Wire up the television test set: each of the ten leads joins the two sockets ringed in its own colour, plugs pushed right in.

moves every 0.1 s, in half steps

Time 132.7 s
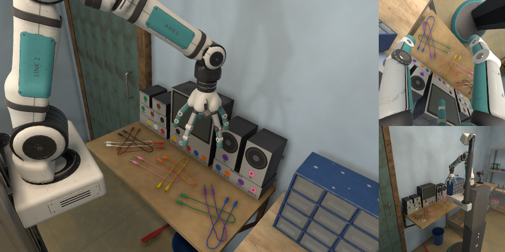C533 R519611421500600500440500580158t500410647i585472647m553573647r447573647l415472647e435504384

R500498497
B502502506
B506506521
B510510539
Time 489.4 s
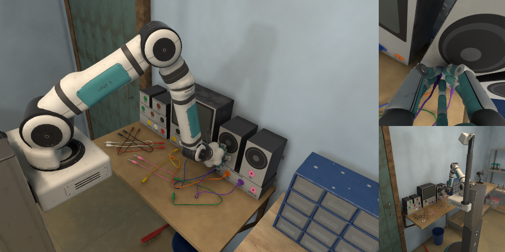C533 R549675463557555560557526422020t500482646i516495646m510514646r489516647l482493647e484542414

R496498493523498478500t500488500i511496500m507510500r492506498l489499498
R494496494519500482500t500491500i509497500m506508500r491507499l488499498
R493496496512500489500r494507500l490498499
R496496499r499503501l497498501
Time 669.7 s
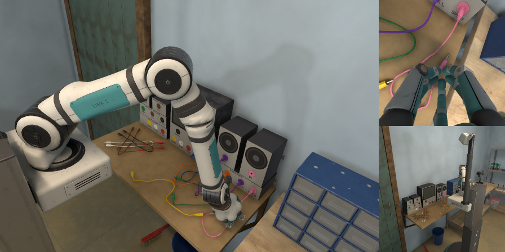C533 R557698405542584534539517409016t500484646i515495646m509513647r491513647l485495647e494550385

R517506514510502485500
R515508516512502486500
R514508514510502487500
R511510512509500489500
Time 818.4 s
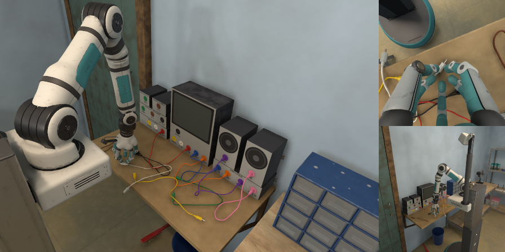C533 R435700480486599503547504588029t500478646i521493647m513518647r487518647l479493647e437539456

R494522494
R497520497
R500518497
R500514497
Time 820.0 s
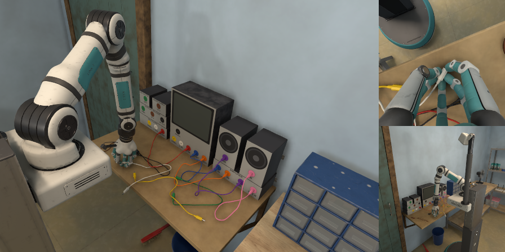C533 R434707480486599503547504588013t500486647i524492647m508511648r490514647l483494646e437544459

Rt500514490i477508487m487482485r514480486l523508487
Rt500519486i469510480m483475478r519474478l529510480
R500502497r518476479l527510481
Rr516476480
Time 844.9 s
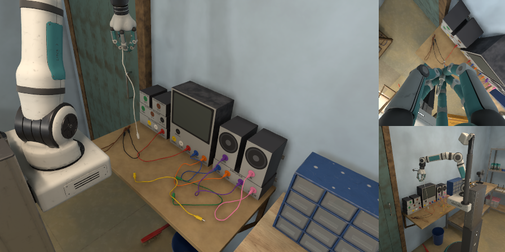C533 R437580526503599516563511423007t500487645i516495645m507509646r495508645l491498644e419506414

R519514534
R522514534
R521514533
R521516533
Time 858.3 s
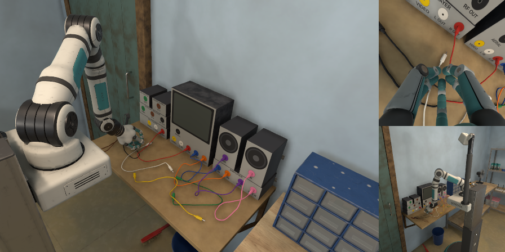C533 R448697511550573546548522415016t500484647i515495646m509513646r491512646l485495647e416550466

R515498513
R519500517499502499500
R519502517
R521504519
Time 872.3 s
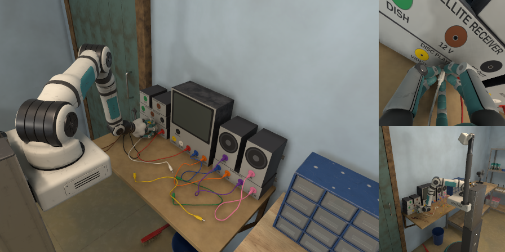C533 R460699547562542566560528425020t500483647i519494647m511515647r490514647l481494647e419576474

Rt500505500i495502500m497495500r503496500l505501500
Rt500505500i495502500m497495500r503495500l505502500
Rt500505500i495502500m497495500r500500499l505502500
Rt500499500i495502500m496495500l503501500
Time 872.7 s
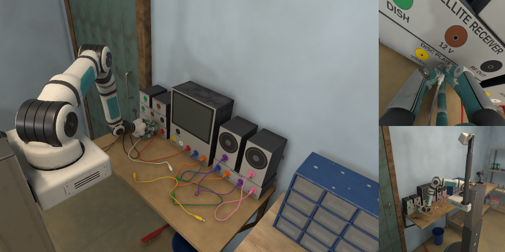C533 R460699547562542566560528425011t500488647i514496647m508511648r491512648l485495647e419576474

Rt500499499i495502500m499499499l500500499
Ri494502499
R501498499t500511495i487504492m491487491r508488493l515505492
Rt500520489i476508482m484477482r515479484l527509483
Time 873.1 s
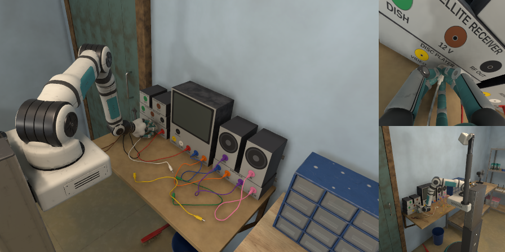C533 R460699547562542566560528425011t500488646i510497648m507510647r491513646l485495647e419576474

Rt500520488i475508480m483476480r516478482l528509481
Rt500519488i475508480m483476479r516478482l528510480
Rt500521486i472508477m481474476r517475479l530511477
Rt500524483i470509473m479472471r518473475l533512472
Rt500525482i468509471m478470469r519471473l535512470
R501500499
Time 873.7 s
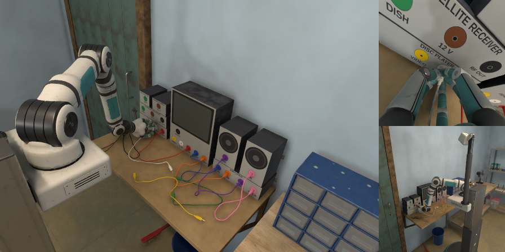C533 R460699547562541566560529426007t500490646i509497646m506509647r493512646l487495647e419576474

R504500501i469509472
R508500506
R511500509
R514500512
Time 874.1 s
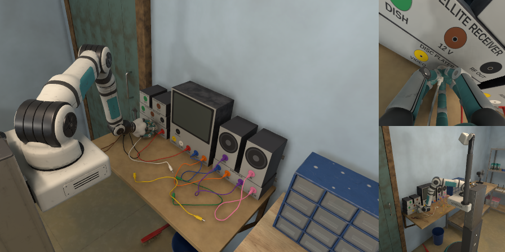C533 R460699548562541566561528426007t500490646i509498646m506509647r492512646l487495647e420576474

R515500513i470509474l535513470
R517500514
R517500514i469510472r520472473l535512471
R519500517
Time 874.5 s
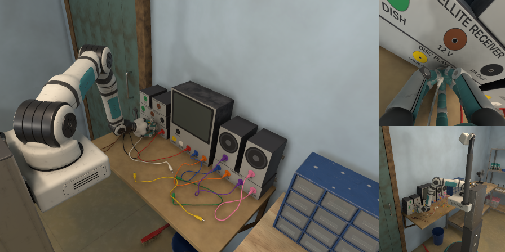C533 R461699549562542566561528426007t500490646i509498646m505509647r492512646l487496647e421576474

hold
hold
R512500513
R510500507t500519488i475507481m484476479r516477481l528509480
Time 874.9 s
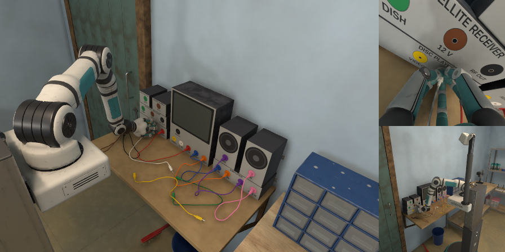C533 R461699549562542566561528426007t500490646i509498646m505509647r492512646l487496647e421576474

R507500504t500507496i491503494m494491494r506492495l510503494
R506500503t500500499i500500499m499500500r500500501l500501500
R504500501t500500499i500500499m500501500r500501500l499500500
R503500500t500500499i500500499r500500499
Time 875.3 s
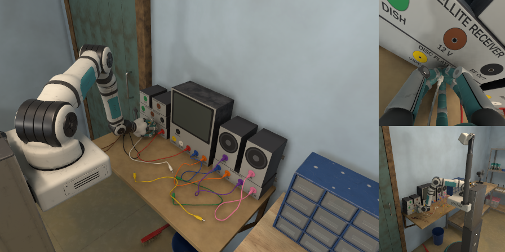C533 R461699549562542566560528426011t500488646i511497646m507510647r491513647l485495648e420576475

Rt500500499r499500499l500500499
R500498497t500498500i502499500m501502499r498502499l498500499
R499496496t500493500i508497500m505507499r495505499l494498499
R497492494t500487501i513496500m508511499r493508500l490497499
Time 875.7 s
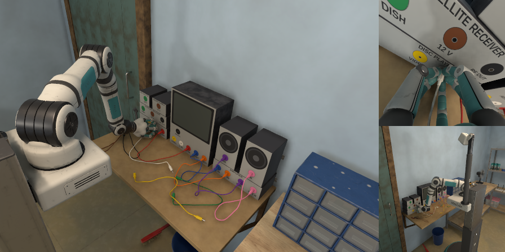C533 R461699548562542566560528425019t500484646i515496646m509514646r489516645l482494646e420576475

R495484491t500486501i514495501m509511500r493509501l489497500
R492478489t500491501i509497501l493498501
R488470484499500501500m503503501r498503501
R485464481497500503500t500501500i500500501m500499500r501499500l501500500
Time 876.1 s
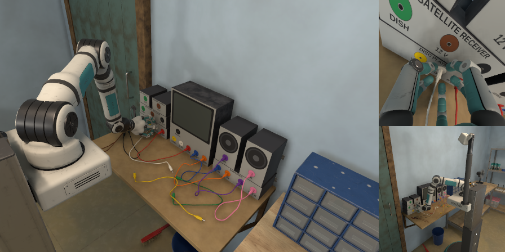C533 R459694546562543566560528425040t500472647i526492646m516523647r483523647l474491647e419571474

R476456481494500506500i499500500
R468454481491500508500m499499500
R466464485490500510500r501499500
R475478491488500511500
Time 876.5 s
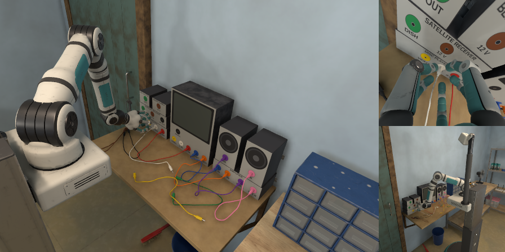C533 R452686543559551563559527424037t500474647i525492647m515521647r485522647l475492647e415559470

R487488496
R497494497497500503500
R500498497
hold
hold
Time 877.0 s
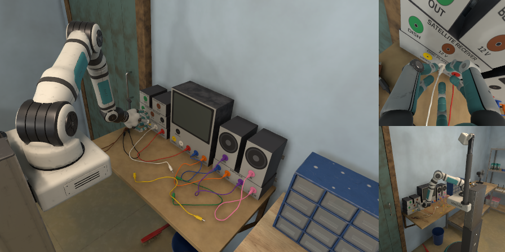C533 R451686543557554562558526423036t500474647i525492647m515521647r485521647l475492647e415556469

hold
R503494494500498503500t500504500i497501500m498497500r502497500l503501500
R507490487498496507500t500503498i495501498m497496498r503496498l504502498
R519484468494494517500t500511494i484505492m490486492r510486492l516505492
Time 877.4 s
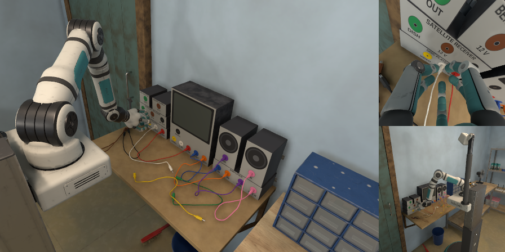C533 R452685541554557562559528424029t500477645i521493646m513518646r487518646l478493645e416554468

R532482444488492525500t500501500i498500500m499499500r501499500l501501500
R544486424482490531500t500505499i493502497m496494497r504494497l507502497
R550494410478492535500t500511495i485505491m491487491r509487491l515505491
R554498403477496533500t500497501i504499502m503503502r497503502l496499502
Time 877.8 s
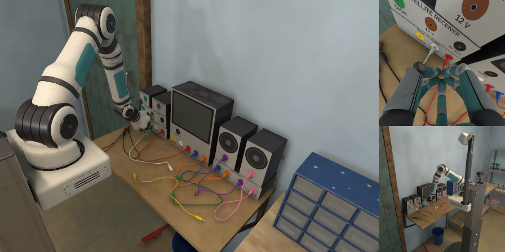C533 R461683524534576555556531423007t500487642i509496640m506508640r494508640l490496640e430540459

R556500402475498529500t500493503i509497505m506508505r494508505l491497505
R554502401471498525500t500492504
R553504402470500521500t500497502
R550504413470500515500
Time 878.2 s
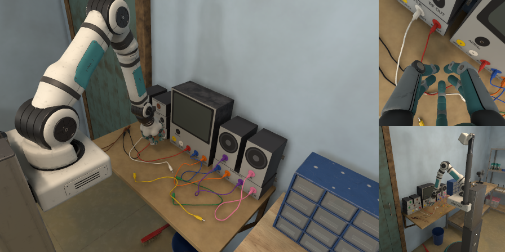C533 R473685502519591538552523418028t500478646i520493646m513518646r487518646l479493646e444533448

R543506423472498508500l499500501
R535506436476498507500
R525504457483498505500
R518502472489500503500
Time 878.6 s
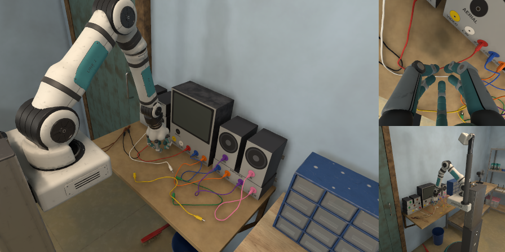C533 R479686490514596523552512416029t500478646i520493646m513518646r487518646l478493647e449531443

R513500476493500501500
R512500478492500500500
R512500478492500500500
R515502478493500501500
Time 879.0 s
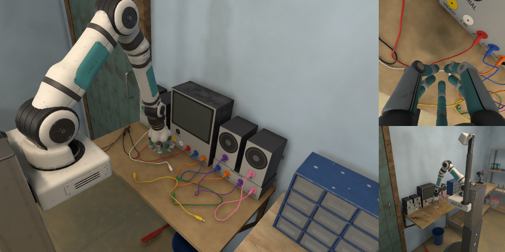C533 R482687486514598517552508415029t500478646i520493646m513518646r487518646l478493647e451531442

R515502478491500503500
R512502478491500503500
R510500479493498501500
R521506461484498504500
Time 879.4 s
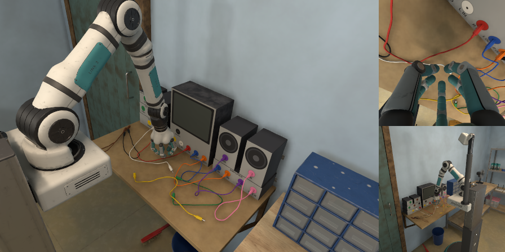C533 R485688481512599510553503415029t500478646i520493646m513518646r487518646l478493647e453532441

R538516433473498509500
R542524426470496515500
R535526438473494515500
R522524459480496511500
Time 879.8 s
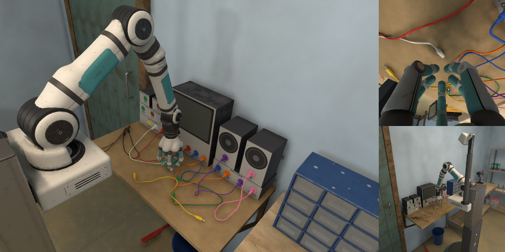C533 R493693466502599490556491418029t500478646i520493646m513518646r487518646l478493647e462537440

R509516480489498505500
R502508493494498503500
R500502497
hold
